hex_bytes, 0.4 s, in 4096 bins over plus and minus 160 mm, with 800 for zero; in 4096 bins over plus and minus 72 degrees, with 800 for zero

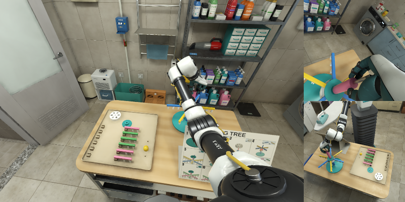R 256 495 633, -1 100 1, 93 0 36, 18, tips 13 29 124, 24 62 125, 6 62 124, -10 43 56, -22 42 51. Base. Head -30 42. Camera 790, 0 67 74, 100 0 0

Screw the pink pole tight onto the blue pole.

7FF8037F77F97FA986F8F80E7E080D7FF81E80A7F480F804800800800800800800800800800800800
